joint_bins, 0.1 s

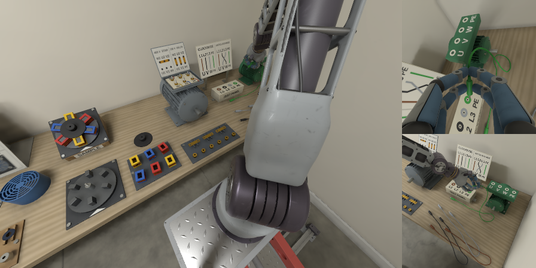R joints 46 31 99 -15 6 137, 807 -542 189, 46 -52 -72, -89 -30 -35, 0, tips 18 -7 147, 18 5 147, -18 12 146, -18 -11 146. Torso joints 359. Base. Camera 293 148 525, 53 -35 -78, -55 -84 0

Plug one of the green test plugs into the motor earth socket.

131 134 120 130 117 117 0 128 128 128 128 128 128 128 128 128 128 128 128 128 128 128 128
